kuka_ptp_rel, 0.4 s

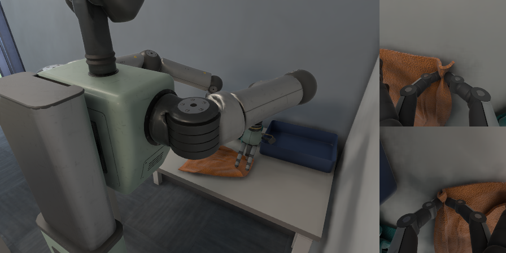R joints 94 28 -120 80 -65 11 -40, 576 -221 20, -7 0 -100, -100 -3 7, 3, tips 0 -10 146, 23 102 130, 0 11 147, -23 102 129. L joints 90 -4 -117 58 -68 18 -24, 576 -20 20, -8 0 -100, 100 2 -8, 1, tips 0 10 144, 23 -96 134, 0 -9 147, -23 -96 134. Torso joints 680. Base. Camera -317 -473 726, 72 46 -52, 53 -85 -1

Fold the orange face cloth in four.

R: PTP_REL {A1 1.29, A2 1.16, A3 0.59, A4 2.46, A5 -1.06, A6 -0.22, A7 0.91}
R: GRIP(0.0)
R: SET_thumb({thumb_x 0.0, thumb_y 7.2, thumb_z -4.5})
R: SET_index({index_x 0.0, index_y -6.3, index_z 5.4})
R: SET_middle({middle_x 0.0, middle_y -10.8, middle_z -7.3})
R: SET_ring({ring_x 0.0, ring_y -7.2, ring_z 5.6})
L: PTP_REL {A1 1.38, A2 1.47, A3 1.35, A4 4.21, A5 -0.80, A6 -1.66, A7 2.15}
L: GRIP(0.0)
L: SET_index({index_x 0.0, index_y 8.0, index_z 4.9})
L: SET_ring({ring_x 0.0, ring_y 8.0, ring_z 4.9})
